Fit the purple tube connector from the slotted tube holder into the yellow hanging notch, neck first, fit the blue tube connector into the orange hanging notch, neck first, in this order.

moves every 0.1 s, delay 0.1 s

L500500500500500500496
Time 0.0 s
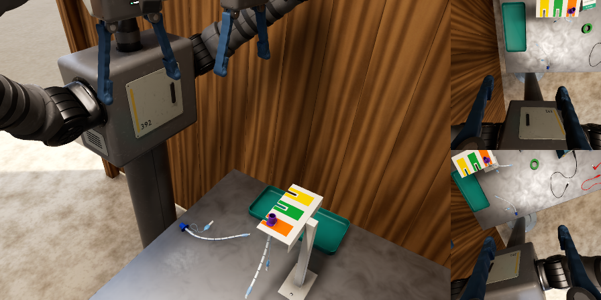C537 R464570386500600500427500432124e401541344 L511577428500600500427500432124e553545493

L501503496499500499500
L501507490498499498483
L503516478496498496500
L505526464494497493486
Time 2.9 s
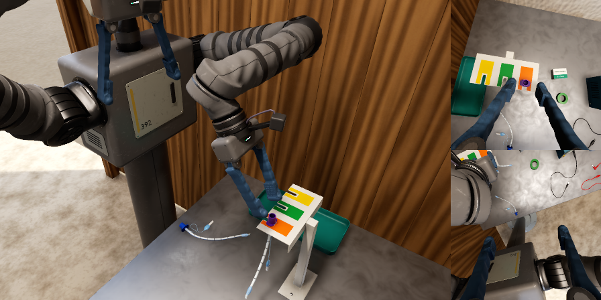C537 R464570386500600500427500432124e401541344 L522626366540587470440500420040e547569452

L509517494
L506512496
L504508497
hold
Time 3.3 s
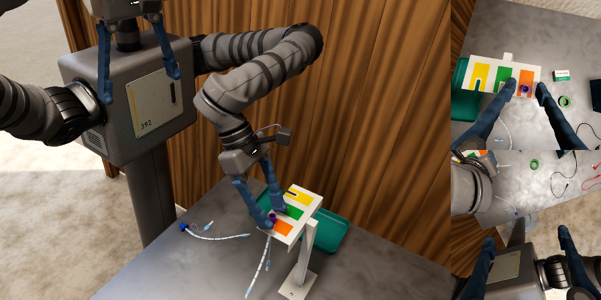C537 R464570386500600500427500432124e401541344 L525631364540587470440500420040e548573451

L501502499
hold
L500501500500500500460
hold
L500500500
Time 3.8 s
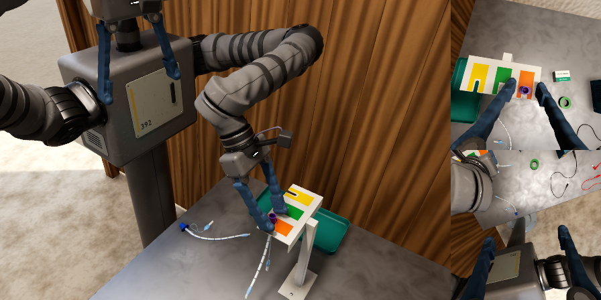C537 R464570386500600500427500432124e401541344 L525632364540587470440500420040e548574451

hold
hold
hold
hold
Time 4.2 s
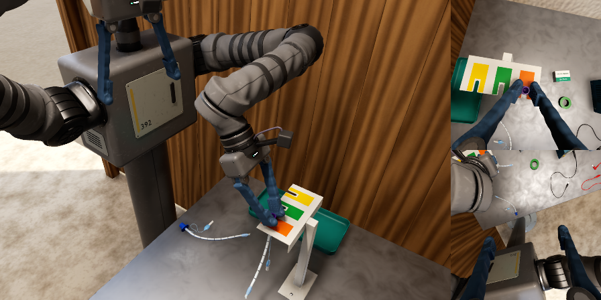C537 R464570386500600500427500432124e401541344 L525632364540587470440500420013e548574451

hold
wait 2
L500499501
L498498502
L493497505
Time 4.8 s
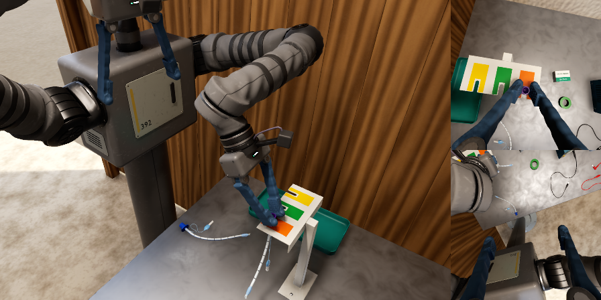C537 R464570386500600500427500432124e401541344 L525632364540587470440500420013e548574451

L488498509
L483499512
L482500514
L486500517
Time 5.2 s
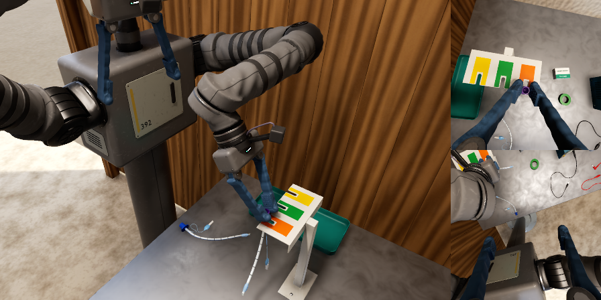C537 R464570386500600500427500432124e401541344 L522631367540586470440500420013e548572451

L493500520e506499508
L505500525e513501516
L516500529e519502525
L525500532e523502532
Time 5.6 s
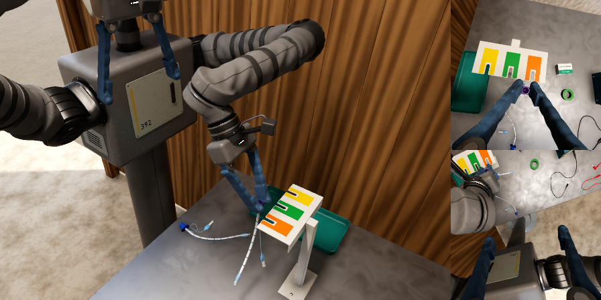C537 R463570386500600500427500432124e401541344 L520631373540586469440500420013e550571453

L529500533
L529500532
L526500529
L520500523
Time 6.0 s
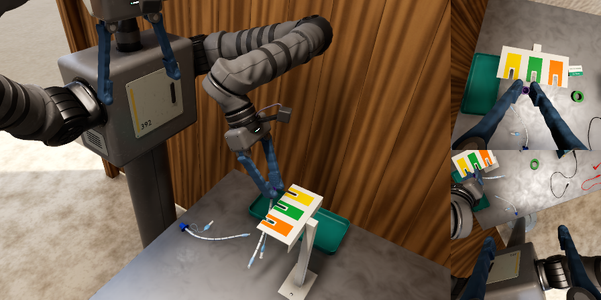C537 R464570386500600500427500432124e401541344 L529631384540586469440499420013e557572465

L514500516
L508500509
hold
hold
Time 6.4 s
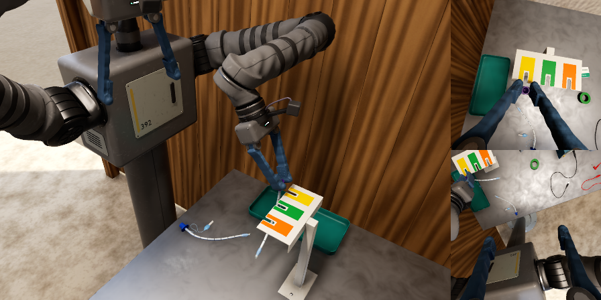C537 R464570386500600500427500432124e401541344 L533631389540587470440500420013e561572472

hold
hold
hold
hold
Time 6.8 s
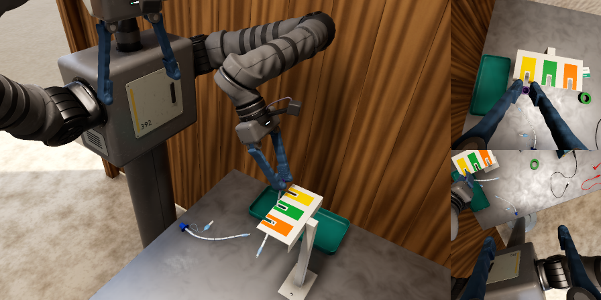C537 R464570387500600500427500432124e401541344 L534631389540587470440500420013e561572472

hold
hold
hold
L502500498
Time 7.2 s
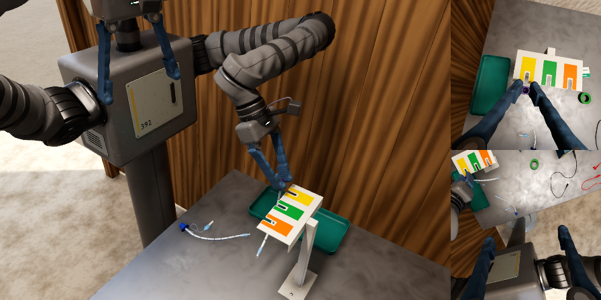C537 R464570387500600500427500432124e401541344 L534631389540587470440500420013e561572472

L505501497
L507501495
L509501494
L509500493
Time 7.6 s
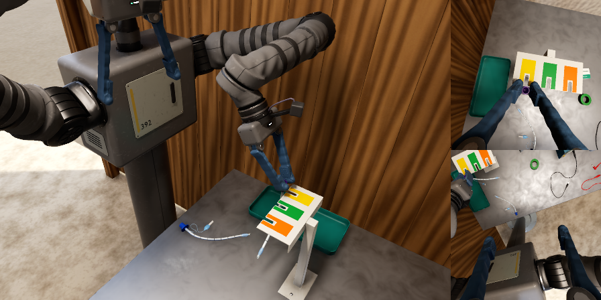C537 R464570386500600500427500432124e401541344 L535631388540587470440500420013e561572472

L510500493
L509500493
L509501494
L509501494
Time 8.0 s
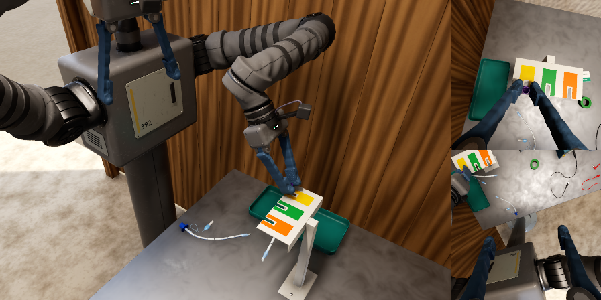C537 R464570386500600500427500432124e401541344 L538631386540587470440500420013e561573472

L508501494
L506501496e501505498
L503502497
hold
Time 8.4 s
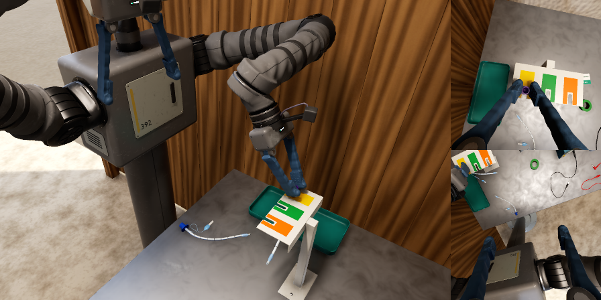C537 R464570386500600500427500432124e401541344 L540632384540587470440500420013e562573472

hold
hold
hold
hold
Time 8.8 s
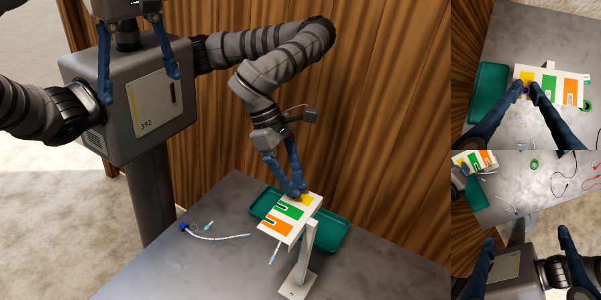C537 R464570386500600500427500432124e401541344 L541632384540587470440500420013e562575472

hold
hold
hold
hold
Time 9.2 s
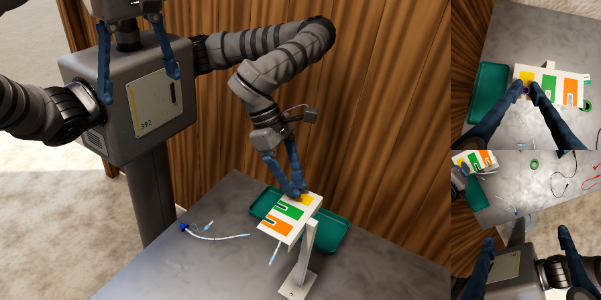C537 R464570386500600500427500432124e401541344 L541632384540587470440500420013e562575472

hold
hold
hold
hold
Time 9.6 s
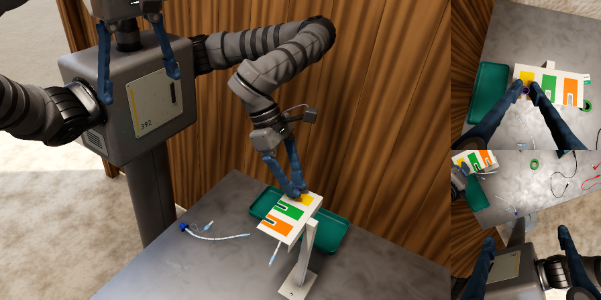C537 R464570386500600500427500432124e401541344 L541632384540587470440500420013e562575472

L500500500500500500523
hold
hold
hold
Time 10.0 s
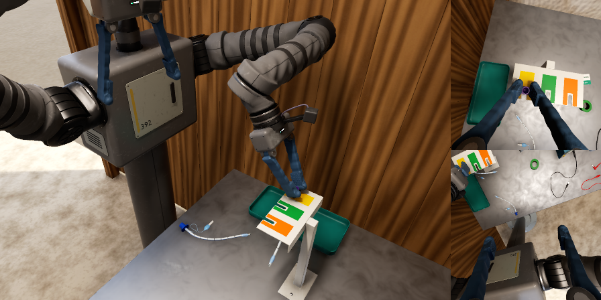C537 R464570386500600500427500432124e401541344 L541632384540587470440500420018e562575472

hold
hold
hold
hold
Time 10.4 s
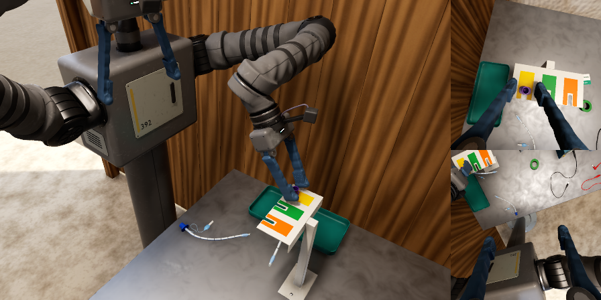C537 R464570386500600500427500432124e401541344 L541632384540587470440500420036e562575472

R501507501500500500496 L498496502
R502515503500500500486 L496492503
R505531505 L492483507
R507544507501499501481 L490475512
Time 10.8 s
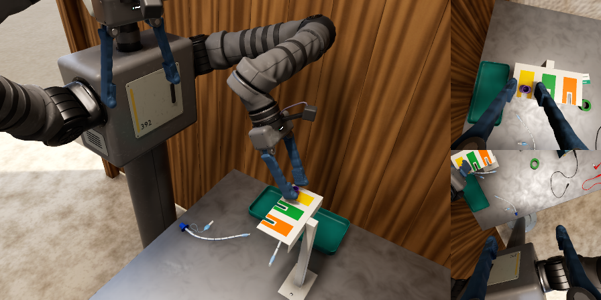C537 R464573387500600500427500432111e401541343 L540631384540587470440500420036e562574472

R509557509 L489470521500499500500
R510563511502499501487 L491469531500497500500
R510566512 L496471543501496500500
R510567512502499501488 L500473553501495500500e505482539
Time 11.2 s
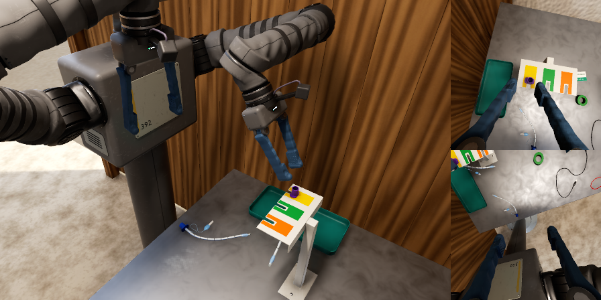C537 R467591390499600501427500431086e407549338 L537621391541586470441500419036e561568476

R510567511 L503474561501494500500e506485547
R510567511502499501488 L505476565501493500500
R509567512 L506476567501492500500
R509567512501499500489 L506477568501492500500
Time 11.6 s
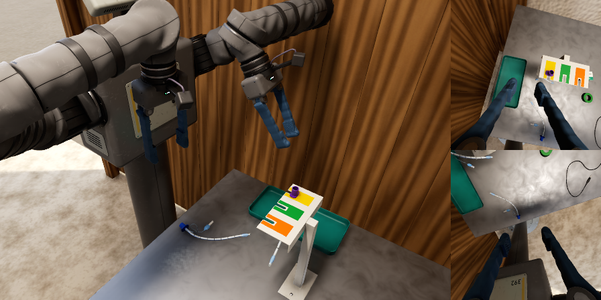C537 R470613393497600502428500431063e415559332 L538613410543586473446500416036e563562490

R508567513501499500500e525530492 L506477568501493500500
R507567513501499500492 L506477567501493500500
R504567514502499501500 L505479562501493501500
R501498501500500500494 L501500501500500500500
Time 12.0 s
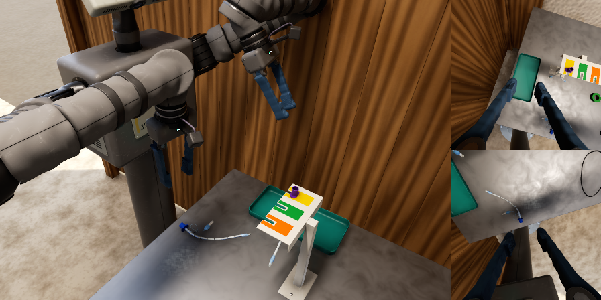C537 R472635397497600503428500430044e423569329 L539607427544586475452500412036e563559508

hold
hold
hold
L501500501
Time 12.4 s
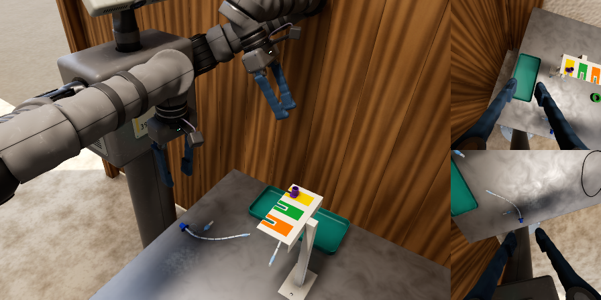C537 R473632397497600503428500430039e423569329 L539607428544586476451500413036e563559508

L500500501
R500499501 L498500498
L496500495
L494500492
hold
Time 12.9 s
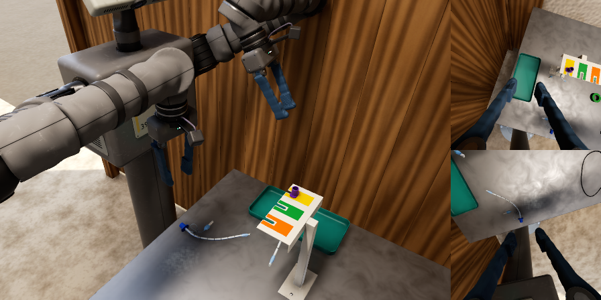C537 R473631397497600503428500430039e423569329 L538607428544586476452500413036e563558507

R500500500
hold
hold
L499500497
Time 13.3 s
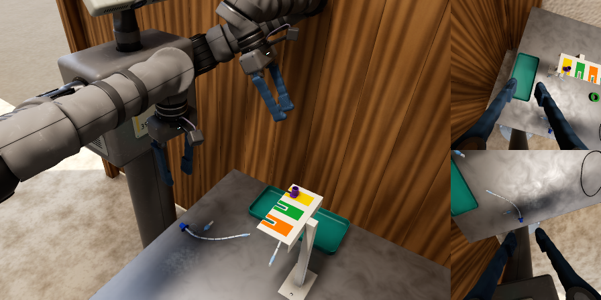C537 R473631397497600503428500430039e423568329 L537607426544586476451500413036e563558505

L498500494
L495500488
L493500483
L492500480
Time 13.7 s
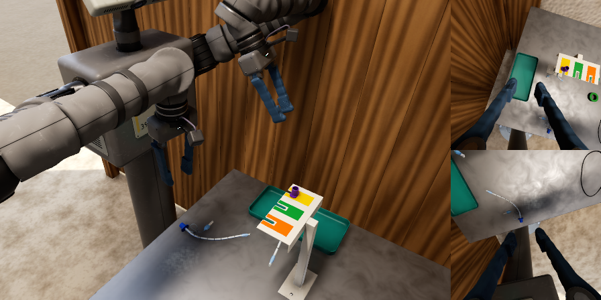C537 R473631397497600503428499430039e423568329 L536607424544586476452500413036e562558503

L492500480
L494500484
L496500489
L498500494
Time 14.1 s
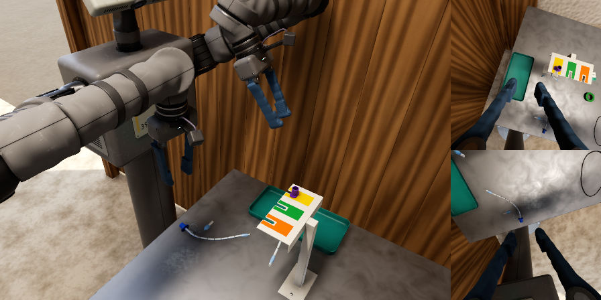C537 R473631397497600503428499430039e423568330 L534607418544586476452500413036e561556496

L499500497
hold
hold
hold
R500507501500500500493
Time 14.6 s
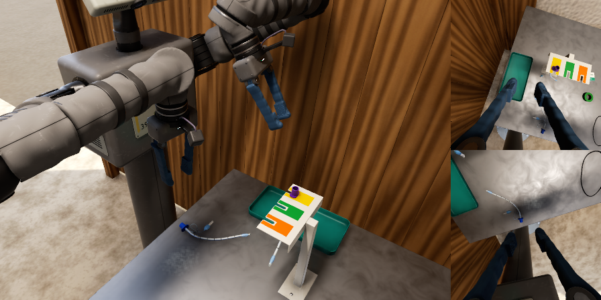C537 R473631397497600503428500430039e423568329 L534607417544586476451500413036e560556494

R501517503
R502535507501499501500
R504550511
R503562514502499501500
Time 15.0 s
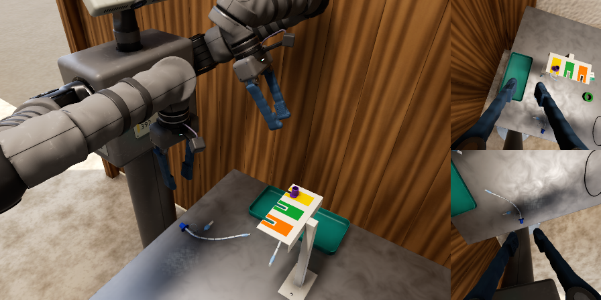C537 R473638398496600503428499430032e425571329 L533607417544586476451500413036e560556494

R501568516
R498570517501499500500
R496570518501499500500
R494565517
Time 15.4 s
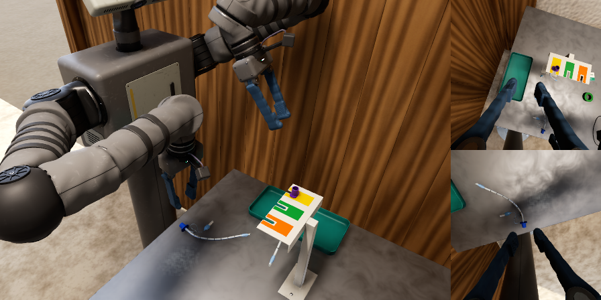C537 R474659403495600504429499430032e434583328 L533607417544586476451500413036e560556494

R492557516
R492543512
R494530509
R497517505
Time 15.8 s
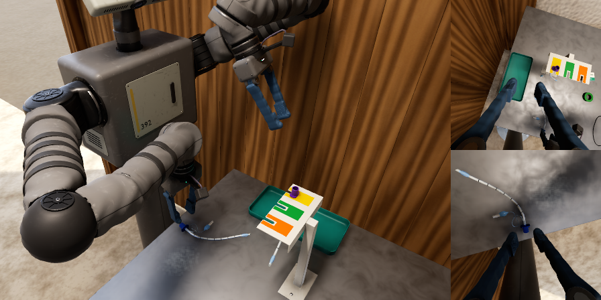C537 R471677408494600505429499429032e441595330 L533607417544586476451500413036e560556494

hold
hold
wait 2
R499503501
R498506502
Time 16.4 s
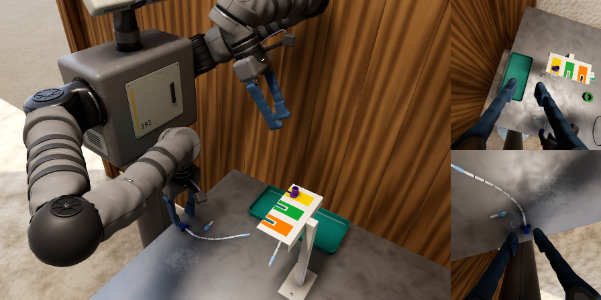C537 R471680409495600505429500429032e443598330 L533607417544586476451500413036e560556494

R496513503
R495518505500501500500
R495521505
R495520505
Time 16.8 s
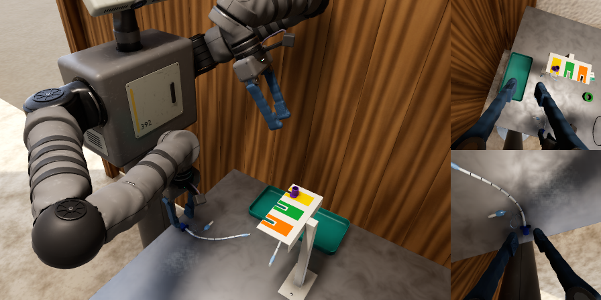C537 R470683409495600505429500429032e443601330 L533607417544586476451500413036e560556494

R496517503
R497514502
R498511502
R499507501
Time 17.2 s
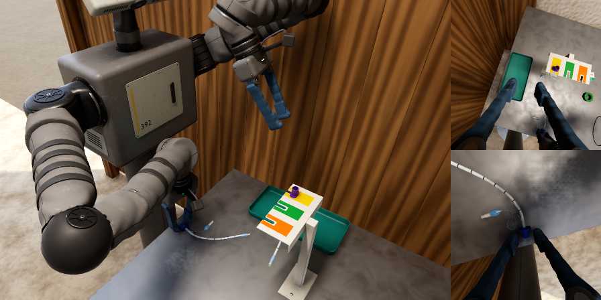C537 R469689411495600505429500430032e445605331 L533607417544586476451500413036e560556494

R499504501
hold
R500501500500500500469
hold
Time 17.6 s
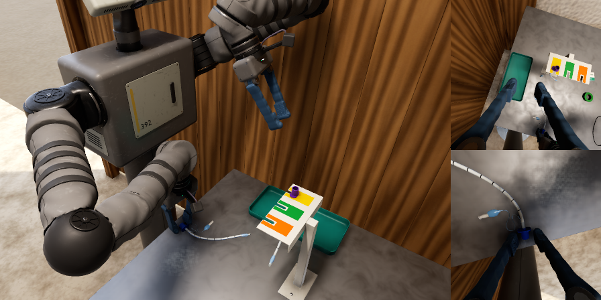C537 R468691411495600505429500430031e445606331 L533607417544586476451500413036e560556494

hold
hold
R500501500
hold
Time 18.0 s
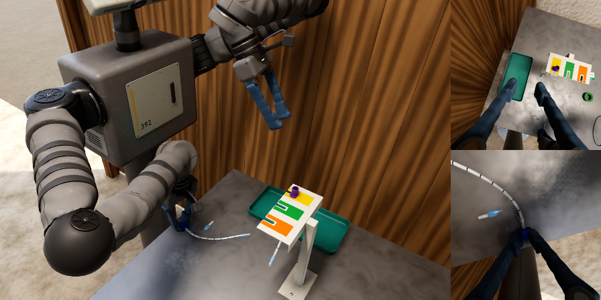C537 R468691411495600505429500430013e445606331 L533607417544586476451500413036e560556494

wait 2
R502497499501501500500
R504492497502502500500
R509483494504504499500
R512476491506505499500
R514473490509508498500
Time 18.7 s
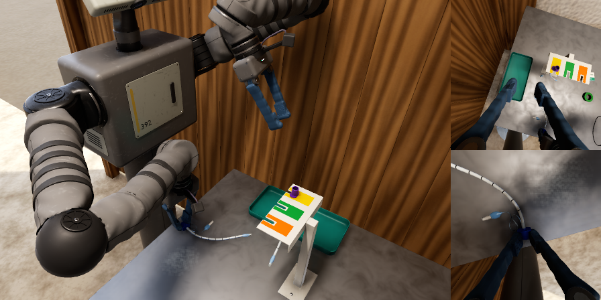C537 R470688410496600507427502432013e443605330 L534607417544586476451500413036e560556494

R514472490512511498500
R514473491515513497500
R514475491516515497500
R513476491518516497500
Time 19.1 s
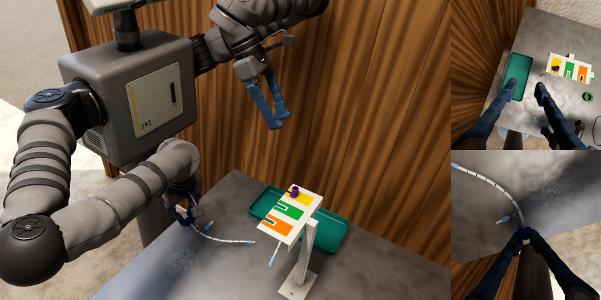C537 R474679407500598521420512442013e430603325 L533607417544586475451500413036e560556495

R513476491518517497500
R513476491519517497500
R514475491518517496500
R514475491518517496500
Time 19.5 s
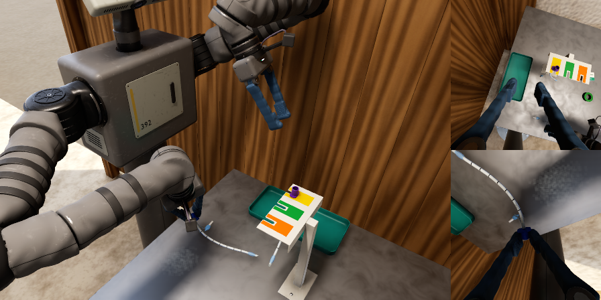C537 R479671404508592539411525461013e414605322 L533607417544586475451500413036e560556495

R514475491518517496500
R514475491519517497500
R514475491519517497500
R514475490519517497500
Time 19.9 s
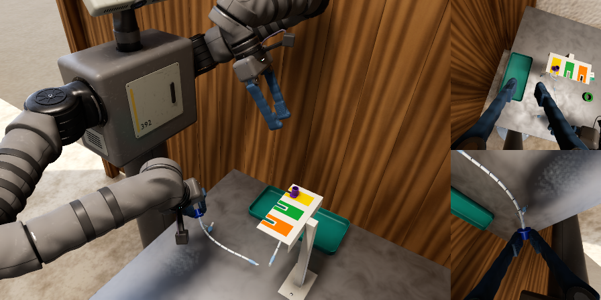C537 R483663401521582554407533485013e400608322 L533607417544586475451500413036e560556495

R513475490519517496500
R513475490519517496500
R514475490518517496500
R515475489518517497500
